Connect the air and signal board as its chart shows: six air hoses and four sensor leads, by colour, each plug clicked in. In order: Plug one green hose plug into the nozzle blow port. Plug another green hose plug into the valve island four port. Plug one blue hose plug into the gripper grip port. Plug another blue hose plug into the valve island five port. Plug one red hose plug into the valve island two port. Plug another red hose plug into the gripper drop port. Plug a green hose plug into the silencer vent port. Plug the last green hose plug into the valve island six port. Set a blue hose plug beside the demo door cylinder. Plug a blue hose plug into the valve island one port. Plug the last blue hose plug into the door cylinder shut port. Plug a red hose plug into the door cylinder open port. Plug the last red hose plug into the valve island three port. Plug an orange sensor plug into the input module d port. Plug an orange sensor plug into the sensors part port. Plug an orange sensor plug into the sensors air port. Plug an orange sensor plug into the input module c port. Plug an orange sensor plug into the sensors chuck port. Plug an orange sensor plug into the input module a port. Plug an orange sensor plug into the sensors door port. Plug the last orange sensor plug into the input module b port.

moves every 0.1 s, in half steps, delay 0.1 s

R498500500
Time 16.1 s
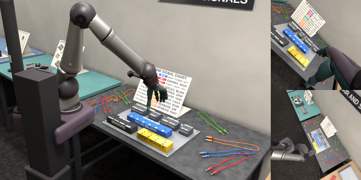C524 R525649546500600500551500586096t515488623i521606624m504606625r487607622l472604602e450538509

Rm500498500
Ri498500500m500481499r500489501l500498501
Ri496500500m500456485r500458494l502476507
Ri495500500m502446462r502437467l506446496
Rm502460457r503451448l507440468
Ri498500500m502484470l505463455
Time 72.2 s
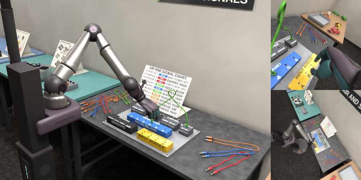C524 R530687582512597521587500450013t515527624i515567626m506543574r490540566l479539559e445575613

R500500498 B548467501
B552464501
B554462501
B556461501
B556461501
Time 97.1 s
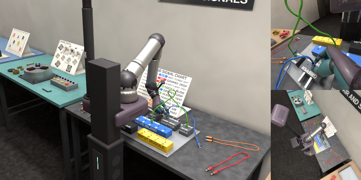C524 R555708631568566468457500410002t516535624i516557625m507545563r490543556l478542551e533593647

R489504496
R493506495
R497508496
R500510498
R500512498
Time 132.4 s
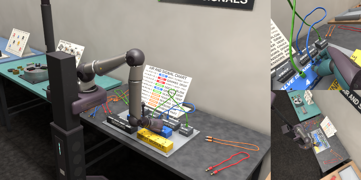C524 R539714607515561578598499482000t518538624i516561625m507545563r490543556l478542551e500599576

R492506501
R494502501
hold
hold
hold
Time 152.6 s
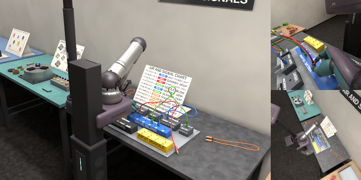C524 R510708636577563490488500401001t516536624i516559626m507545563r490543556l478542551e506601651

hold
hold
R501498496
hold
R501500496
hold
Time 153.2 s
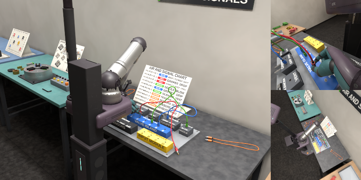C524 R510708635577563491488500401001t516536624i516559626m507545563r490543556l478542551e506600650

Rt500525489
hold
hold
hold
hold
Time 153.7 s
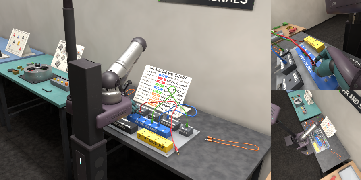C524 R510708635577563491488500401001t513537624i516559626m507545563r490543556l478542551e506601650

Rt505525490i505471486
hold
hold
hold
R498498498
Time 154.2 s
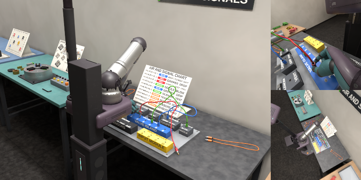C524 R510708635577563491488500401001t513536624i516559626m507545563r490543556l478542551e506601650

R495500497
R493502497
R495504497
R498506498
R500508498t505526489i505473487
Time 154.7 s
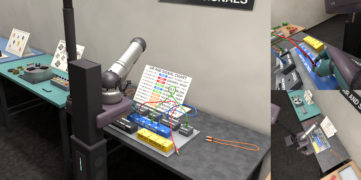C524 R509709635577563490488500401001t513536624i516559626m507545563r490543556l478542551e506601651

R500510498
R502512498
hold
hold
hold
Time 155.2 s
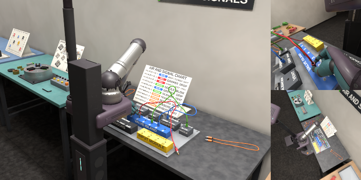C524 R509711635577563490488500401001t514536624i516559626m507545563r490543556l478542551e506603652

R501504496t506530486i506469484
R501506494t506533484i506467482
R501510494
R502514498t506533484
R502518500
R503518504
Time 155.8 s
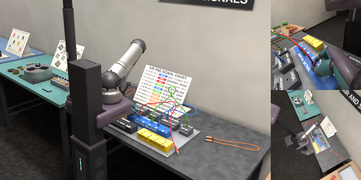C524 R509712635577563490488500401001t516536624i516559626m507545563r490543556l478542551e506604652

R503520504t504533484i507466481
R503522506
R503522506t502534483i506466482
R503518506
hold
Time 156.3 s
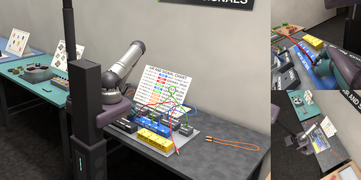C524 R509714635578562490488499401001t518536624i516559625m507545563r490543556l478542551e505607653

hold
R504508501
R504502501
R504502499
hold
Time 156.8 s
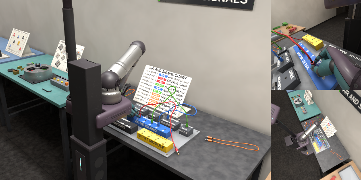C524 R509714635577562490488499401000t519537624i517559626m507545563r490543556l478542551e505607654

hold
hold
R504498499
R504492497
R504492497
hold
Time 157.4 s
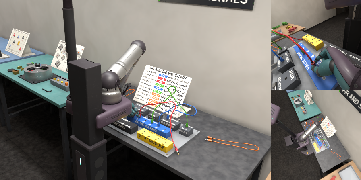C524 R509714635577563490488499401000t517537624i516559626m507545563r490543556l478542551e505606653

hold
hold
hold
R500498498t505533483
hold
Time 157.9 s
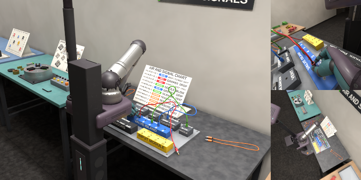C524 R509714635577563490488500401000t516537624i516559626m507545563r490543556l478542551e506605653

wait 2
Rt505529486i506470485
Rt502513496i502487496
Rt500499500i500501500
Rt500497500i500503500
Rt500496500i500504500
R499500496t500492500i500506499m500499504r500498503l500499503
Rr500497504
Ri500502499m500499508r500498506l501498506
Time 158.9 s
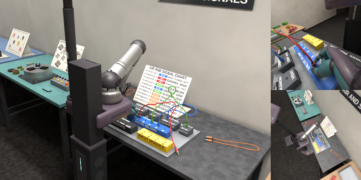C524 R509713635577563490488500401008t516531624i515565626m507545564r490542557l478541551e505605653

Rt500499500m499500505
R492486499m499501504l500500503
R482470501m500500502r500500502l500500502
R470442501m500500503r500500502l500500502
R464416501r500500502
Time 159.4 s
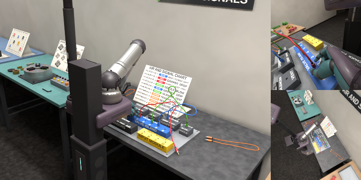C524 R508712635577563490488500401013t515527624i516567625m506544571r490540563l478540558e505604653

R468394501m500500502r500500502
R480380499
R493372497500498500500
R503372493498496502500
R519398489495488509500
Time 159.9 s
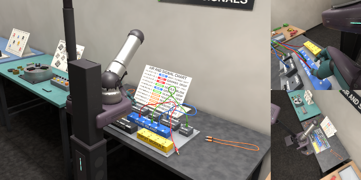C524 R502690636577563491489500401013t515527624i516567625m506543574r490540566l478540559e502586644

R534436483491478518500e515436427
R547468477487470522500e525458436
R553486474485466522500
R555494473485466522500
R557496473485466521500
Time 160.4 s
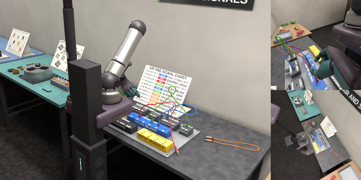C524 R509677633569572499505493400013t515527624i516567625m506543574r490540566l478540559e504571628

R557496473483464521500
R557496473483464519500
R553496474484466517500
R549498476484468515500
R541498480486472512500
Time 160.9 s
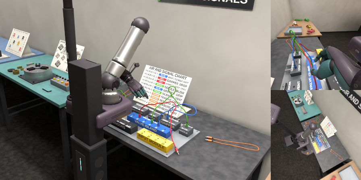C524 R520677629557582506532484406013t515527624i516567625m506543574r490540566l478540559e507566617

R534498483489476510500
R524498486491482507500
R519498489495486505500
R511498494496492503500
hold
